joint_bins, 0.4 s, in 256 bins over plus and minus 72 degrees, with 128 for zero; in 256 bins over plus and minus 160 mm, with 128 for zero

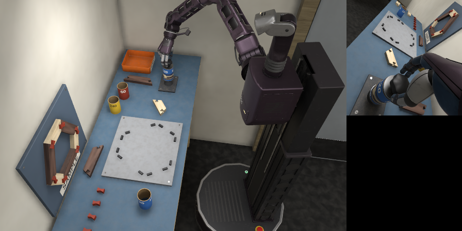R joints -30 128 -20 90 9 50 66, 404 -403 158, 0 0 -100, 47 88 0, 44, tips 12 11 104, 20 68 105, 5 68 105, -8 35 49, -18 34 45. Torso joints 691. Base. Camera 431 794 1165, -3 -64 -77, -100 5 0

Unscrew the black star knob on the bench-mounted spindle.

152 132 111 168 163 54 161 134 128 130 128 128 127 128 128 127 128 128 128 129 128 128 128 128 128 128 128
